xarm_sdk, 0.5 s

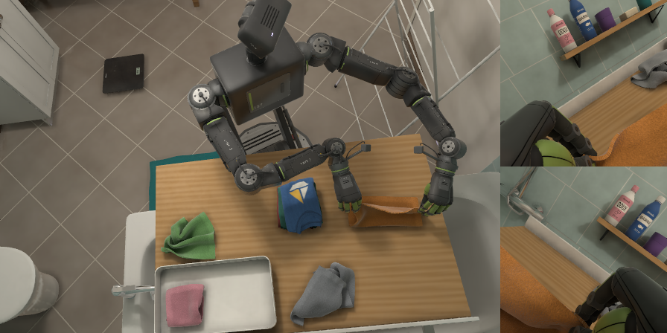R 559 95 940, 43 0 -90, 89 -18 42, 0, tips 17 38 124, 22 52 126, 8 50 127, -13 47 122, -28 49 109. L 663 286 939, 23 -41 -88, -74 51 -44, 0, tips 14 -43 124, 21 -50 125, 5 -53 127, -13 -47 122, -28 -49 110. Base. Camera 805 -252 2248, -38 6 -92, 41 90 -11
right.set_servo_cartesian([558.8, 95.1, 939.7, 155.0, -4.2, 80.5])
right.set_gripper_position(0)
right.move_thumb(16.6, 37.6, 124.4)
right.move_index(21.6, 51.7, 126.1)
right.move_middle(7.8, 50.2, 126.7)
right.move_ring(-12.8, 46.5, 121.9)
right.move_little(-27.8, 48.7, 109.2)
left.set_servo_cartesian([663.2, 285.8, 938.6, -153.7, -10.7, -129.9])
left.set_gripper_position(0)
left.move_thumb(14.5, -43.0, 124.5)
left.move_index(20.8, -50.3, 125.0)
left.move_middle(5.2, -52.5, 127.5)
left.move_ring(-12.8, -46.9, 121.9)
left.move_little(-28.1, -48.9, 109.5)
base.move(0.0, 0.0, 0.0)

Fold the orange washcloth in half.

right.set_servo_cartesian([529.6, 111.1, 908.0, 148.3, -3.8, 81.0])
right.move_thumb(20.5, 76.1, 102.9)
right.move_index(18.5, 28.7, 114.9)
right.move_middle(4.7, 37.1, 119.4)
right.move_little(-27.7, 48.7, 109.2)
left.set_servo_cartesian([633.2, 302.0, 906.4, -147.9, -11.0, -133.8])
left.move_thumb(20.6, -81.6, 102.4)
left.move_index(18.5, -30.0, 114.6)
left.move_middle(4.9, -36.1, 118.3)
left.move_ring(-12.8, -46.8, 121.9)
left.move_little(-27.9, -49.7, 109.5)
